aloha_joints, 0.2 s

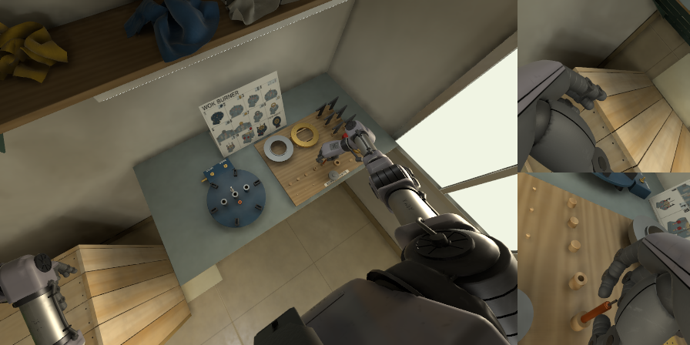R joints 17 38 40 79 -73 -105, 378 -532 59, 0 0 -100, 50 87 0, 8, tips 15 30 109, 22 63 110, 5 44 74, -11 40 66, -27 37 59. L joints 12 37 99 23 -105 0, 410 524 292, -54 21 -81, -84 -13 52, 96, tips 15 12 123, 26 -105 124, 5 -106 125, -16 -106 122, -40 -102 103. Torso joints 786. Base. Camera 208 -29 943, 31 -19 -93, -53 -85 0
[0.209, 0.653, 1.720, 0.407, -1.833, 0.005, 1.00, 0.015, 0.012, 0.123, 0.026, -0.105, 0.124, 0.005, -0.106, 0.125, -0.016, -0.106, 0.122, -0.040, -0.102, 0.103, 0.301, 0.671, 0.699, 1.384, -1.268, -1.830, 0.08, 0.015, 0.030, 0.109, 0.022, 0.063, 0.110, 0.005, 0.044, 0.074, -0.011, 0.040, 0.066, -0.027, 0.037, 0.059, 0.786, 0.000, 0.000, 0.000]

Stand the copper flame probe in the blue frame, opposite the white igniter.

[0.209, 0.653, 1.720, 0.407, -1.833, 0.005, 1.00, 0.015, 0.012, 0.123, 0.026, -0.105, 0.124, 0.005, -0.106, 0.125, -0.016, -0.106, 0.122, -0.040, -0.102, 0.103, 0.300, 0.672, 0.700, 1.384, -1.268, -1.829, 0.03, 0.015, 0.033, 0.109, 0.021, 0.058, 0.110, 0.005, 0.043, 0.074, -0.012, 0.041, 0.065, -0.027, 0.038, 0.059, 0.786, 0.000, 0.000, 0.000]
